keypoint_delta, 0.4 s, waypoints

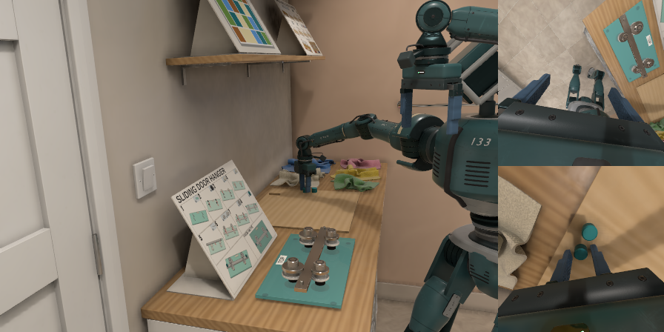R 223 544 1831, -1 100 -1, 43 0 -90, 35. L 360 136 869, 0 100 0, -40 0 92, 110. Base. Camera 570, -1 23 97, 100 5 0

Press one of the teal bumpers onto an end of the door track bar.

R500501500509500481491500519 B500500500
